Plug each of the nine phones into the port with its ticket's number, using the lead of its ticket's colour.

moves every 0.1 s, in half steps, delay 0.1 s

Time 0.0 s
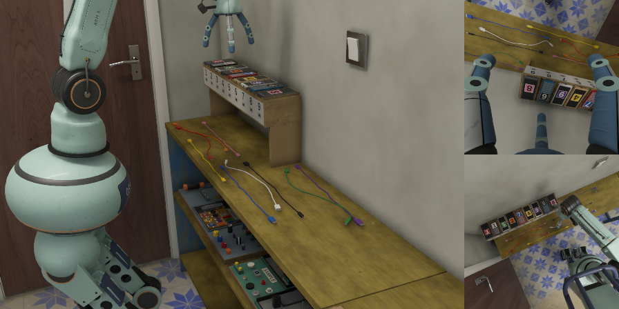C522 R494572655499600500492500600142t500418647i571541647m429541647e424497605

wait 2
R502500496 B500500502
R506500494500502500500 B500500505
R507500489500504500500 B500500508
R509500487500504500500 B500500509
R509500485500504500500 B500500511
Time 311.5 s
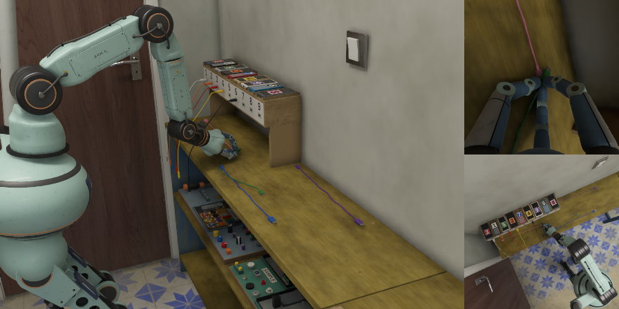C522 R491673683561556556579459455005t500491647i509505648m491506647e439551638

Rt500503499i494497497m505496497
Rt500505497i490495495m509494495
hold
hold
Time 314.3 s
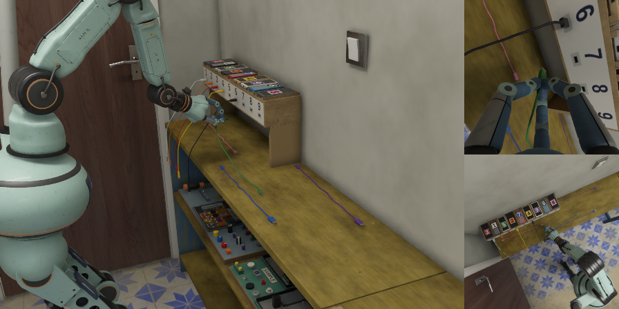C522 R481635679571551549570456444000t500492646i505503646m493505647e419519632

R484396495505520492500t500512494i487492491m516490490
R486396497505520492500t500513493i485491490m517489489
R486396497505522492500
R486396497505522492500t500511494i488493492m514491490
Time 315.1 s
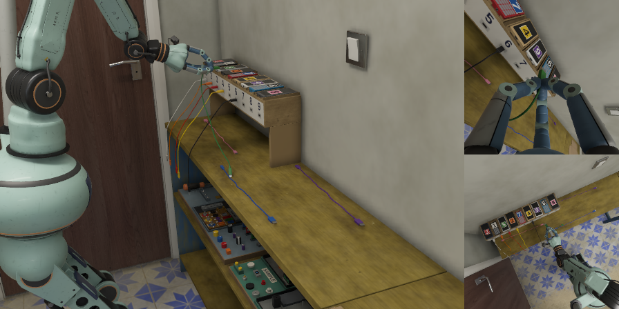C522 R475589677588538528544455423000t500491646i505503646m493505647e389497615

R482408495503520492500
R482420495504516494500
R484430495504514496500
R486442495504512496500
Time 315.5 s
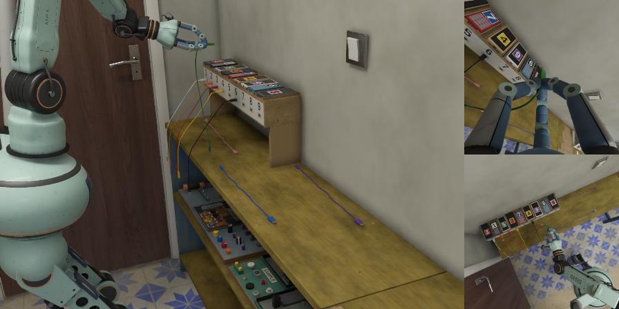C522 R472571676593533518532455417000t500491646i505502646m493504647e381493606

R488456495502508496500
R490470495
R492482497502502498500
R496490498
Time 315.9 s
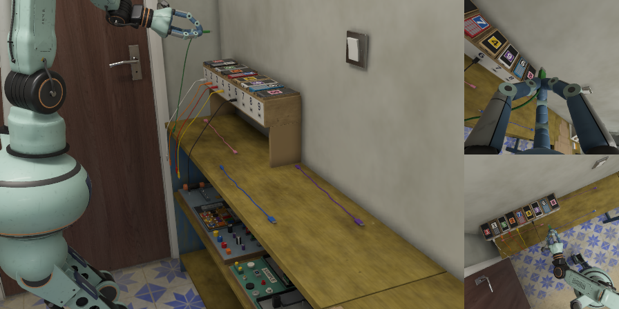C522 R469564675594531515528455415000t500491646i505502646m493504647e378492603

R498498500500502500500
hold
hold
hold
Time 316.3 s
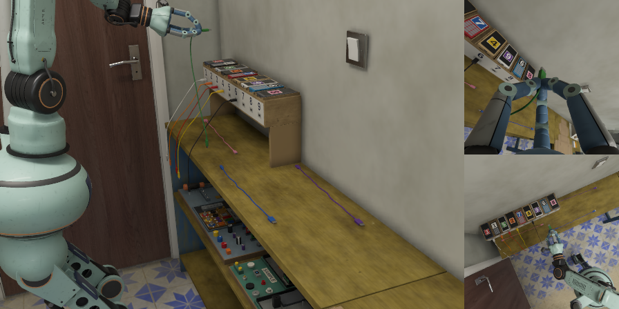C522 R469564675594531514527455415000t500491646i505502646m493504647e378492603

B499501500
B496505500
B491512500
B485519500
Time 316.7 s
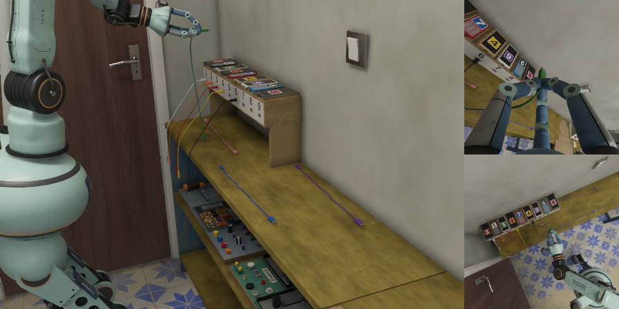C522 R467564676594532514528455415000t500491646i505502646m493504647e375492604

B479525500
B476530500
B474532499
B474532499
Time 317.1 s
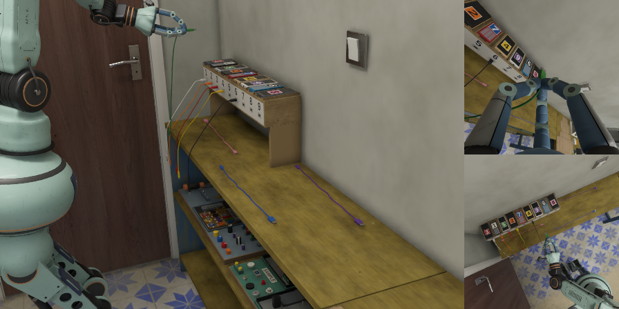C522 R452564683594531514527455415000t500491646i505502646m493504647e361492611

B476530500
B479526500
B484520500
B489513500
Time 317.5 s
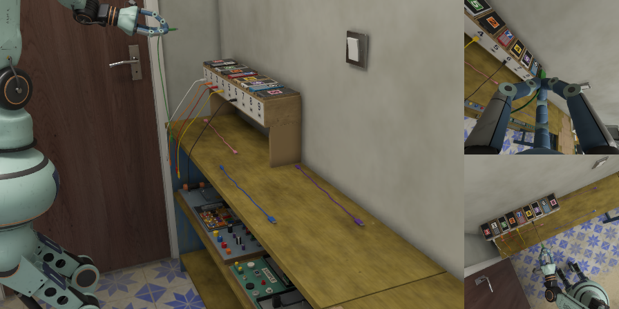C522 R438563689594531514527455415000t500491646i505502646m493504647e348492617

B495506500
hold
hold
hold
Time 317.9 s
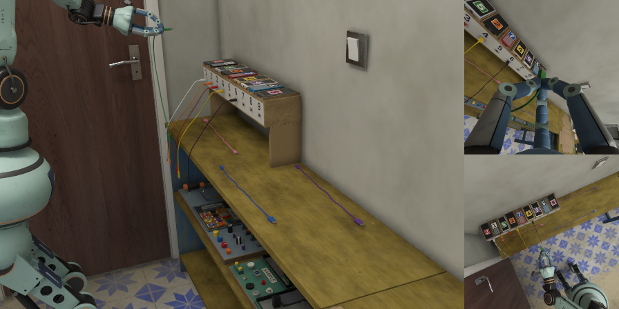C522 R437564690594531514527455415000t500491646i505502646m493504647e346492618

hold
hold
hold
hold
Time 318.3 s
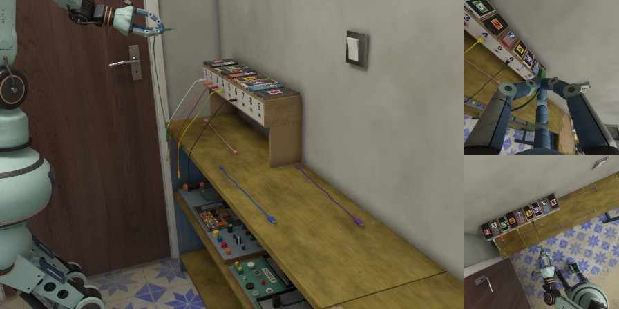C522 R437564690594531514527455415000t500491646i505502646m493504647e346492618

hold
R503502508
R505502516
R506506526
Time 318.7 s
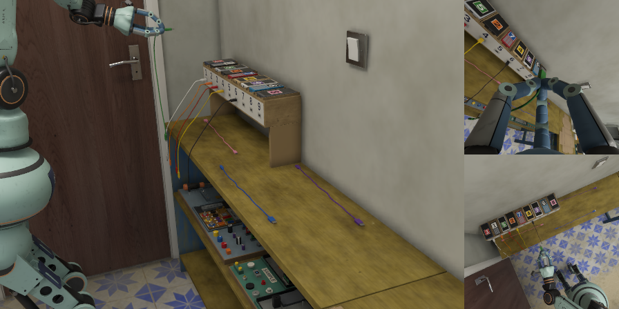C522 R438564691594531514527455415000t500491646i505502646m493505647e347493619

R508510532
R508522536
R509532538
R509546538
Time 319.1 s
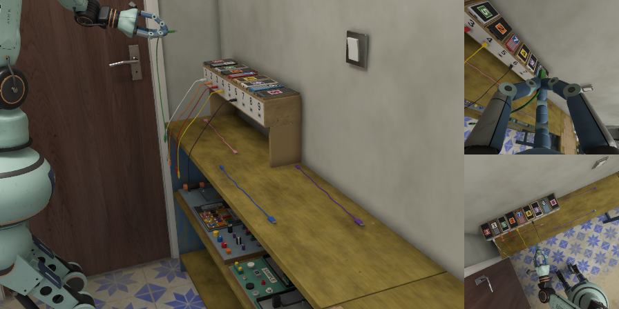C522 R439568699594531513527455415000t500491646i505502646m493505647e351495628

R506558536
R504572528500498500500
R501584522
R503592514
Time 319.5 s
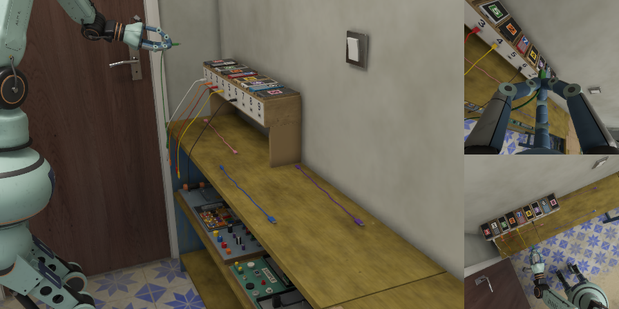C522 R440584705594531514528455415000t500491646i505502646m493504647e358500641

R505592508
R510592505
R518586507
R529580510
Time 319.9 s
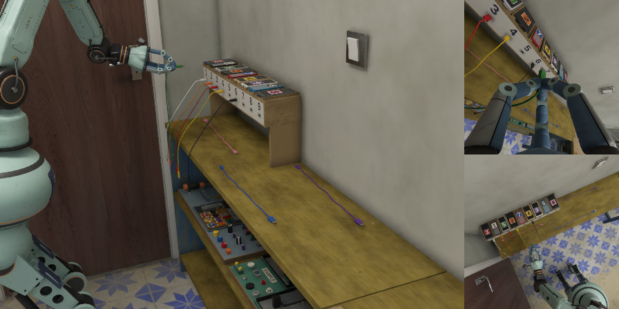C522 R443603707594531514528455415000t500491646i505502646m493504647e365510654

R537574512
R545568517
R549560521t500511494i488494492m514491491
R554554522t500512494i487493491m515490490
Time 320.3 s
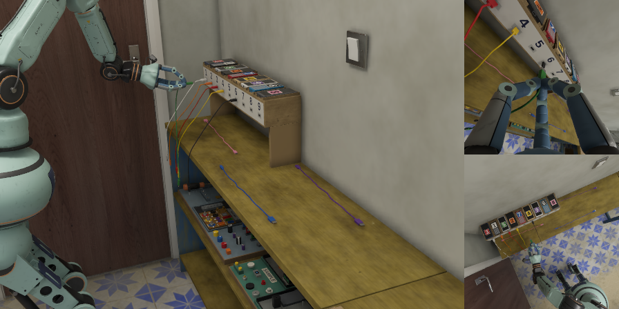C522 R452618710594531514528455415000t500491646i505502646m493504647e375522663

R557548520t500513493i485492490m517490489
R555540520
R553534519
R549528519
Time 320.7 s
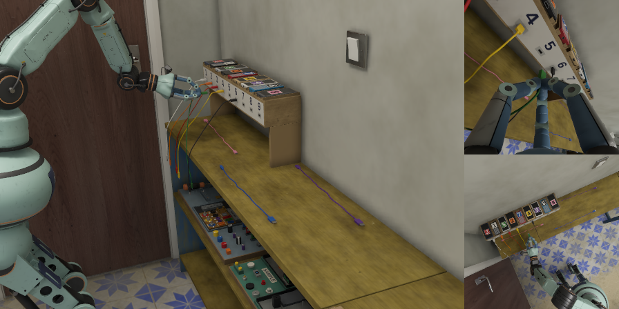C522 R464628714594531514528455415000t500492646i505503646m493505647e382532668

R543522517
R535514514
R531508510t500511494i488493491m514491490
R523506509t500509495i490494493m512492492
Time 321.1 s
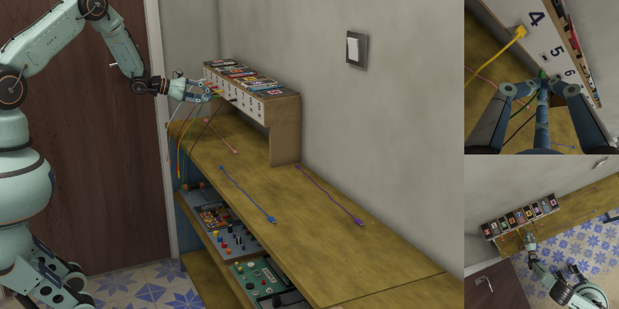C522 R473631717594531514528455415000t500492646i505503646m493505647e387538669

R516504507
R512502505
R508500503
R504500502
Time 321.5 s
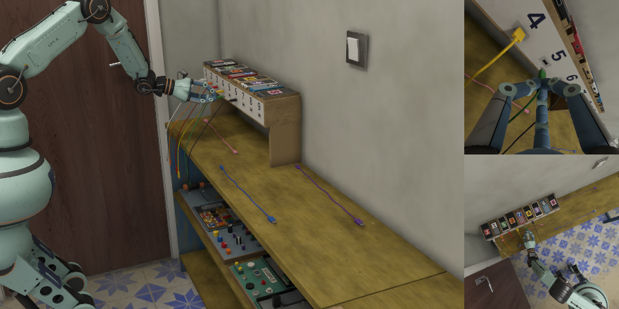C522 R476632719594531514528455415000t500491646i505502646m493505647e388540669

hold
hold
hold
hold
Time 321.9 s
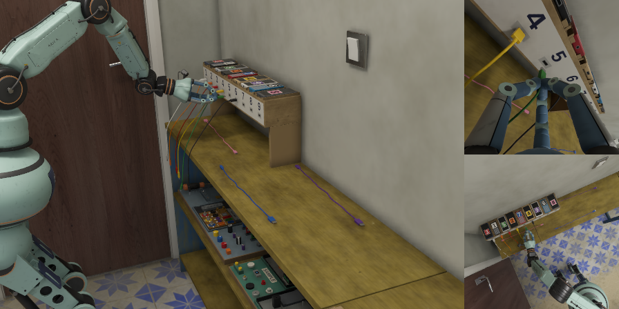C522 R476632719594531514528455415000t500491646i505502646m493505647e388540669

hold
hold
hold
hold
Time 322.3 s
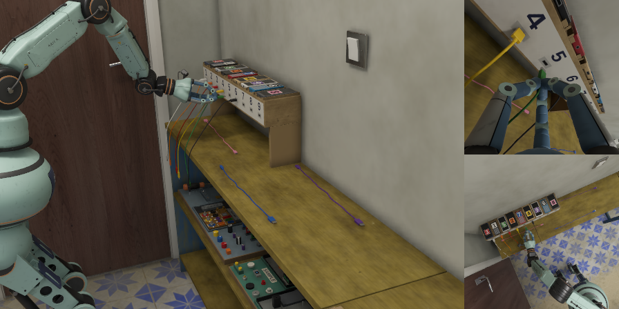C522 R476632719594531514528455415000t500491646i505502646m493505647e388540669

hold
hold
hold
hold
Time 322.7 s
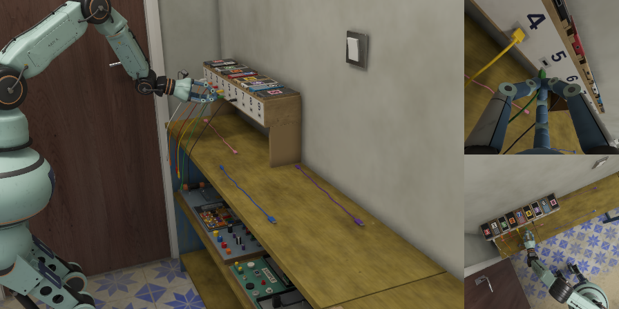C522 R476632719594531514528455415000t500491646i505502646m493505647e388540669

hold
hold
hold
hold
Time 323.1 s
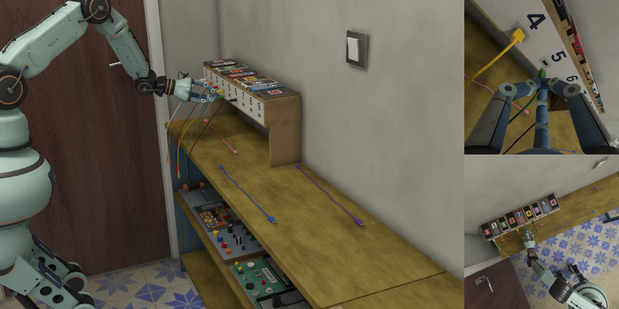C522 R476632719594531514528455415000t500491646i505502646m493505647e388540669

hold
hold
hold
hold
